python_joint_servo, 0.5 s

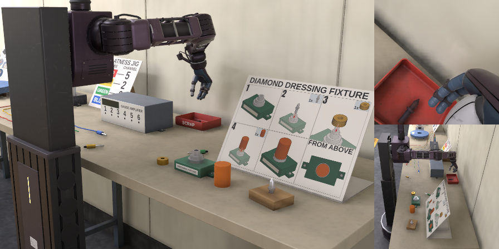R joints 95 12 -113 69 -89 64 -122, 571 -5 981, -39 1 -92, 92 -1 -39, 32, tips 13 17 104, 20 62 106, 5 62 106, -8 34 56, -18 33 50. Torso joints 734. Base. Camera -733 -1237 1322, 69 68 -25, 70 -71 0
arm.servo_j([1.656, 0.211, -1.973, 1.196, -1.560, 1.111, -2.121])
arm.gripper.move(0.032)
arm.move_thumb(0.013, 0.017, 0.104)
arm.move_index(0.020, 0.062, 0.106)
arm.move_middle(0.005, 0.062, 0.106)
arm.move_ring(-0.008, 0.034, 0.056)
arm.move_little(-0.018, 0.033, 0.050)
torso.move(0.734)
base.move(0.000, 0.000, 0.000)

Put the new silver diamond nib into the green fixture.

arm.servo_j([1.906, 0.405, -2.101, 2.058, -2.068, 1.152, -1.321])
arm.move_thumb(0.013, 0.017, 0.105)
arm.move_index(0.020, 0.061, 0.106)
arm.move_middle(0.005, 0.062, 0.105)
arm.move_ring(-0.008, 0.034, 0.055)
arm.move_little(-0.017, 0.033, 0.050)
